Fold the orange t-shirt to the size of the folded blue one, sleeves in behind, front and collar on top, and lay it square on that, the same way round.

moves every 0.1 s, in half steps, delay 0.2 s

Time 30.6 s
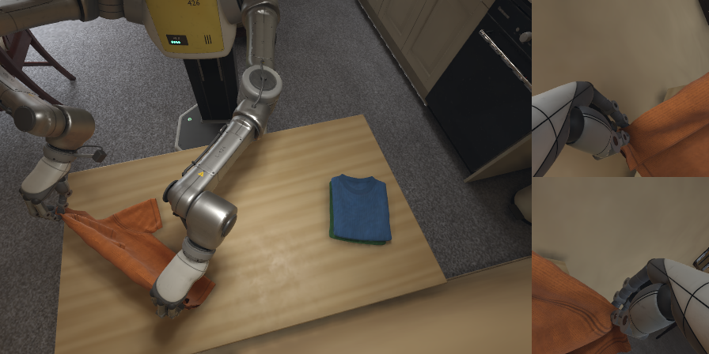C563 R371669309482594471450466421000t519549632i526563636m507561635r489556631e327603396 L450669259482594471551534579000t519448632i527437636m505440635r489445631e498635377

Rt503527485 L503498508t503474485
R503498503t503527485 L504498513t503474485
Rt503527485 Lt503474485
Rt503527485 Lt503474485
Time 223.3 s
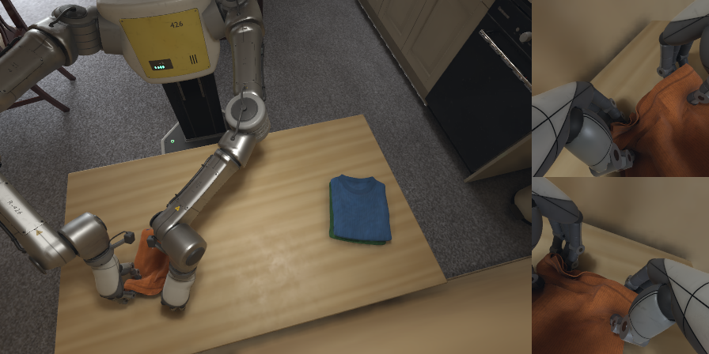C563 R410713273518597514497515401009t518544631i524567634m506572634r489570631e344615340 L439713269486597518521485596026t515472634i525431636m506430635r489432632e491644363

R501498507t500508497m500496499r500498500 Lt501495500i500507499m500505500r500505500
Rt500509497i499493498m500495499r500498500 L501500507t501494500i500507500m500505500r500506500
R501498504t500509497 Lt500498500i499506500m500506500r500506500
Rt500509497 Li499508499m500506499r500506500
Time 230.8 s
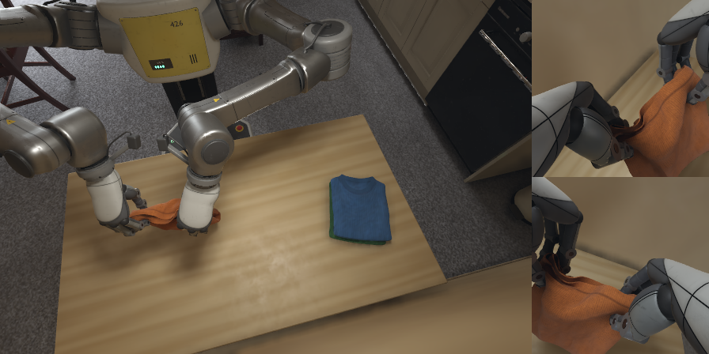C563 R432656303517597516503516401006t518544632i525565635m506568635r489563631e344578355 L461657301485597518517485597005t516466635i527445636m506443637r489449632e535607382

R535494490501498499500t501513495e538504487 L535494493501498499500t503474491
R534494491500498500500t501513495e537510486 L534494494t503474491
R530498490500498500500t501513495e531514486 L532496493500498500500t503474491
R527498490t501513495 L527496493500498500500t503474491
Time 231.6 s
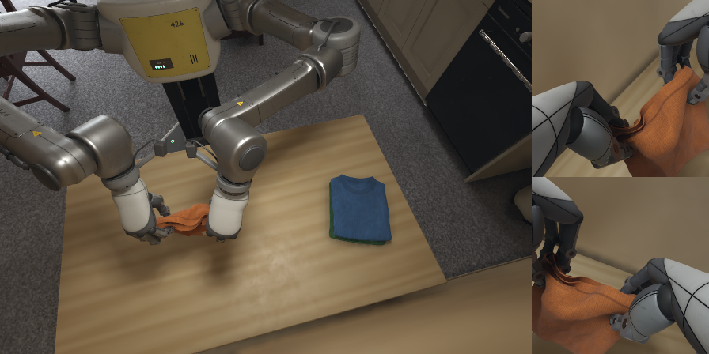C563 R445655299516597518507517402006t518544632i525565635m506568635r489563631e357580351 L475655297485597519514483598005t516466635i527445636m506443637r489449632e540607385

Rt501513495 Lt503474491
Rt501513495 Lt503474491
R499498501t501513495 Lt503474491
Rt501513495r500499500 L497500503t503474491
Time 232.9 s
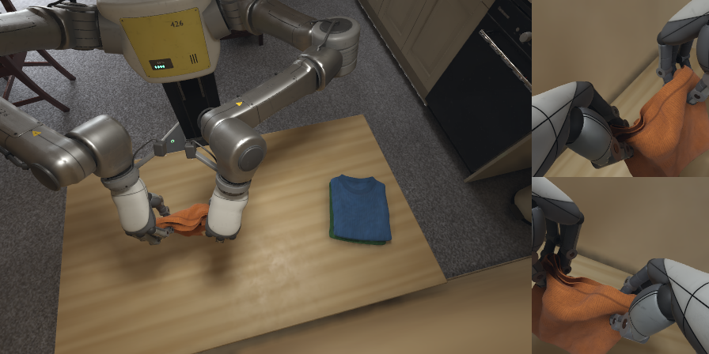C563 R445655299517597518507517402006t518544632i525565635m506568635r489562631e357580351 L474655297485597519514483598005t516466635i527445636m506443637r489449632e540607385

Rt501513495 Lt503474491
Rt501513495 Lt503474491
Rt501513495 Lt503474491 B500505500
Rt501513495 Lt503474491 B500513499
Rt501513495 Lt503474491 B499522498
Rt501513495 Lt503474491 B499530497
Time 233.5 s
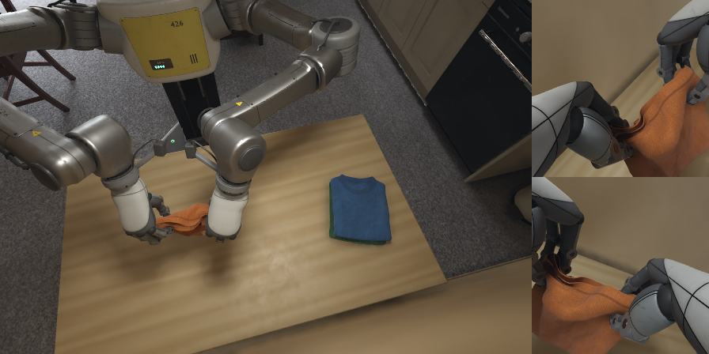C563 R445655299517597518507517402006t518544632i524566635m506568635r489562631e358580351 L475655298485597519514483598005t516466635i527445636m506443637r489449632e540607385

Rt501513495 Lt503474491 B499537497
Rt501513495 Lt503474491 B498544497
Rt501513495 Lt503474491 B498551496
Rt501513495 Lt503474491 B498556495
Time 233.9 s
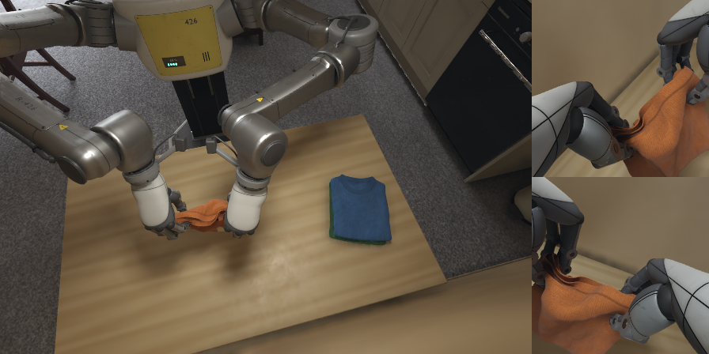C563 R456655302517597517506517402006t518544632i524566635m506568635r489562631e369580354 L486655300485597519514483597005t516466635i527445636m506443637r489449632e552607387

Rt501513495 Lt503474491 B498560495
Rt501513495 Lt503474491 B498565495
Rt501513495 Lt503474491 B498567495
Rt501513495 Lt503474491 B498569495
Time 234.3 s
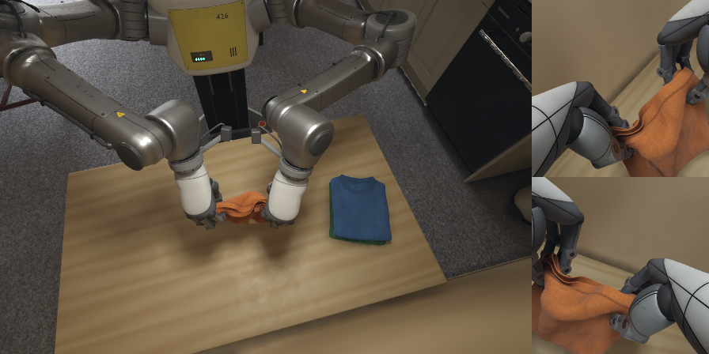C563 R477655308517597517505517402006t518544632i524566635m506568635r489562631e391580362 L507655306486597519516483597005t516466635i527445636m506443637r489449632e574607392

Rt501513495 Lt503474491 B498570494
Rt501513495 Lt503474491 B497570494
Rt501513495 Lt503474491 B497568495
Rt501513495 Lt503474491 B498565495
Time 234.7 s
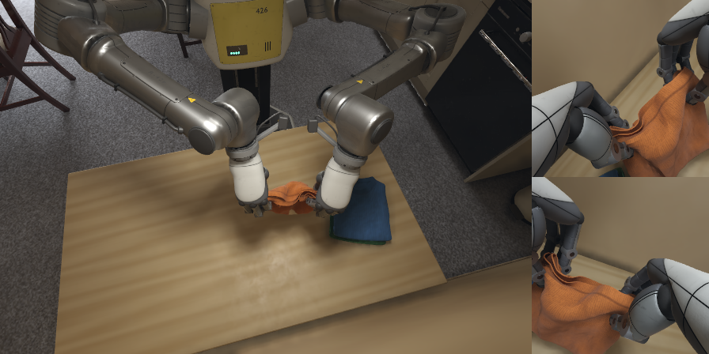C563 R504655314517597517503517401006t518544632i524566635m506568635r489562631e418580370 L533655312486597520517483597005t516466635i527445636m506443637r489449632e602607397

Rt501513495 Lt503474491 B498561495
Rt501513495 Lt503474491 B498556495
Rt501513495 Lt503474491 B498552496
Rt501513495 Lt503474491 B499545496
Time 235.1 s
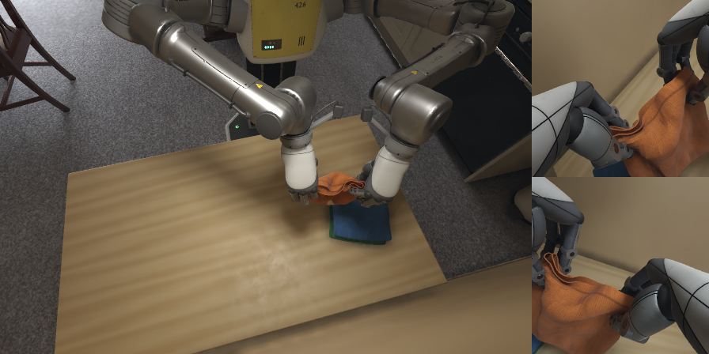C563 R530655321517597517501517401006t518544632i524566635m506568635r489562631e445580378 L559655318486597520519483597005t516466635i527445636m506443637r489449632e629607402

Rt501513495 Lt503474491 B499538497
Rt501513495 Lt503474491 B499531498
Rt501513495 Lt503474491 B499523498
Rt501513495 Lt503474491 B499515499
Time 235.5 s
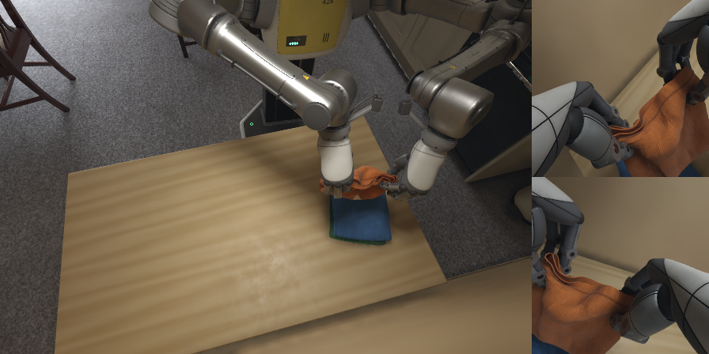C563 R548655325517597516500517401006t518544632i524566635m506568635r489562631e463580383 L577655322486597520520483596005t516466635i527445636m506443637r489449632e647607404

Rt501513495 Lt503474491
Rt501513495 Lt503474491
Rt501513495 Lt503474491
Rt501513495 Lt503474491
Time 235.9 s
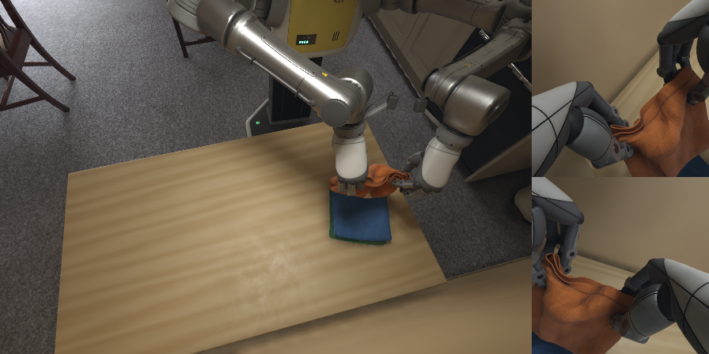C563 R554655326518597516500517401006t518544632i524566635m506568635r489562631e470580384 L584655323486597520520483596005t516466635i527445636m506443637r489449632e654607406

Rt501513495 Lt503474491
R501498504t501513495 Lt503474491
Rt501513495 Lt503474491
Rt501513495 Lt503474491
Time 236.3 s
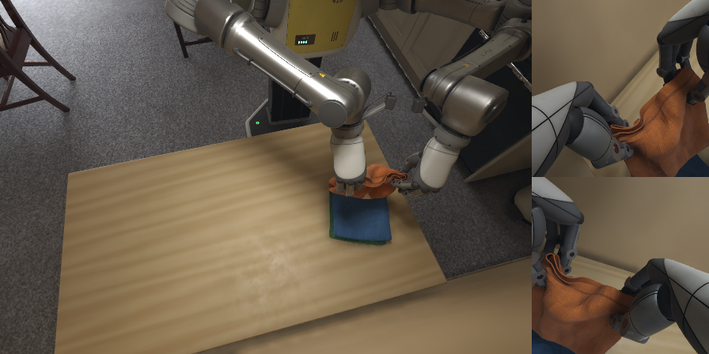C563 R554655326518597516500517401006t518544632i524566635m506568635r489562631e470580384 L583655323486597520520483596005t516466635i527445636m506443637r489449632e654607406

Rt501513495 Lt503474491
Rt501513495 Lt503474491
Rt501513495 Lt503474491
Rt501513495 Lt503474491
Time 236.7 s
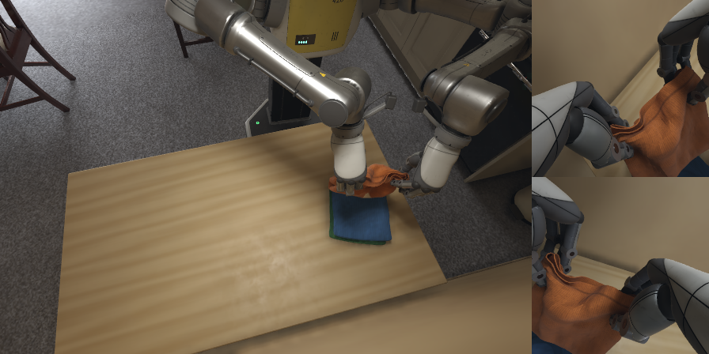C563 R554655326518597516500517401006t518544632i524566635m506568635r489562631e469580384 L583655323486597520520483596005t516466635i527445636m506443637r489449632e654607406

Rt501513495 Lt503474491
Rt501513495 Lt503474491
R500500500t501513495 L500498500t503474491
R501502496494500500500t501513495 L501502496496500501500t503474491
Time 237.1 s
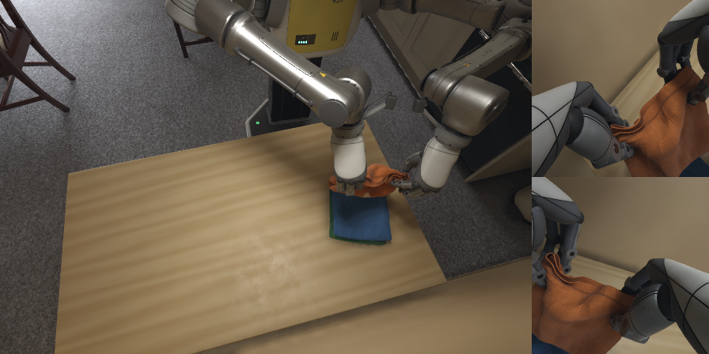C563 R554655326518597516500517401006t518544632i524566635m506568635r489562631e469580384 L583655323486597520520483596005t516466635i527445636m506443637r489449632e654607406

R501504490492502500500t501513495 L503504489493498501500t503474491
R503504486492502500500t501513495 L506506486490498501500t503474491
R504506482489502500500t501513495 L504506484489498503500t503474491
R506508480487502501500t501513495 L506508480487498501500t503474491
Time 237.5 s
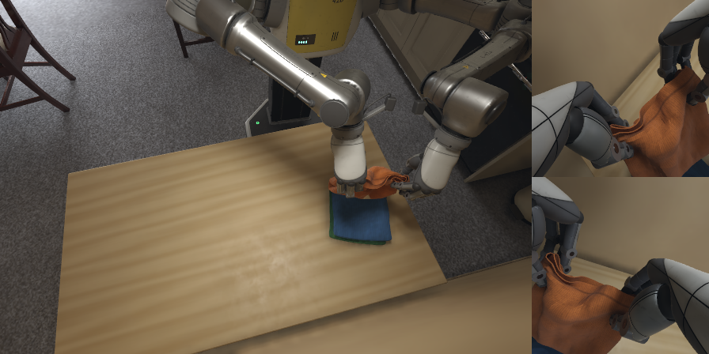C563 R554656325518597513499514401006t518544632i524566635m506568635r489562631e470580384 L583656321486597517520486597005t516466635i527445636m506443637r489449632e654608406

R504508479487502501500t501513495 L506508477486498503500t503474491
R503508477486504500500t501513495 L506510477486498503500t503474491
R504510479484504499500t501513495 L506510477486496503500t503474491m500510495
R504510479484504501500t501513495 L504510476484496501500t503474491
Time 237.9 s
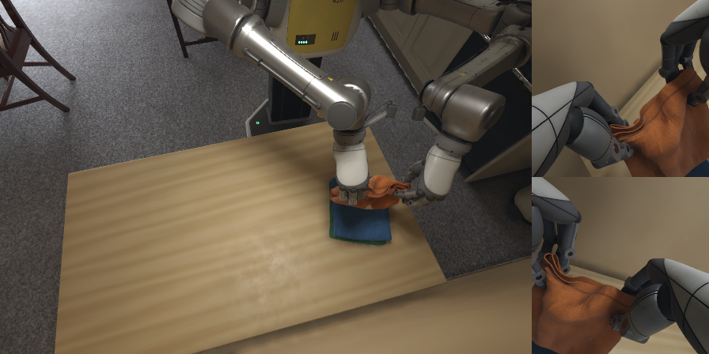C563 R555658319517598505498505400006t518544632i524566635m506568635r489562631e473580384 L584658316484598508519495598005t516466635i527445636m506443637r489449632e656611406

R504510476484502501500t501513495 L504510476484498501500t503475491
R504510476484502501500t501513495 L506510477484498504500t503475491
R504510476486504500500t501513495 L506510477484498504500t503475491
R506508477486504500500t501513495 L506510477486496503500t503475491
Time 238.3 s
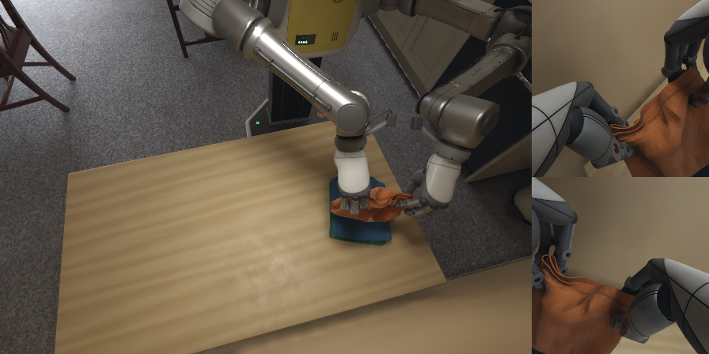C563 R556660313517598493496494400006t518545632i524566635m506568635r489562631e477580383 L586661310482598497517506598005t516465635i527445636m507443637r489449632e657616405

R503510480486502500500t501512495 L503508480486496503500t503475491m499511495
R501508482486502500500t501512495 L504508482487498501500t503475491
R503506483489502500500t501512495e527506496 L503506483489498503500t503475492e496516496
R503504486490502501500t501512495 L503506486490498501500t503475491
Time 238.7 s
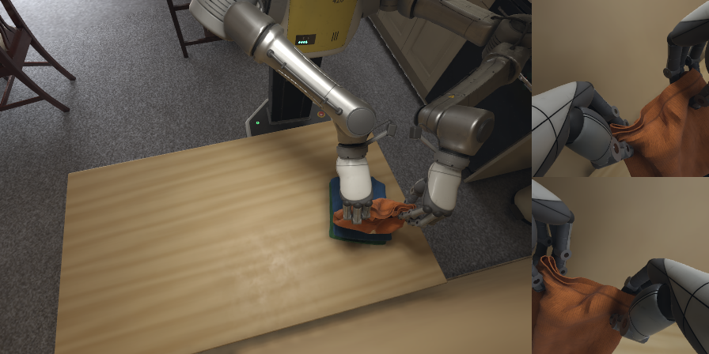C563 R557663307517597483494484402006t518545632i524566635m506568635r489562631e482581382 L587663304480597487514516598005t516465635i527444636m507442637r489449632e658621405

R501502490492502500500t501512495 L503502492493500501500t503475491
Rt501512495 L500500497496500501500t503475491
Rt501512495 Lt503475491
Rt501512495 Lt503475491
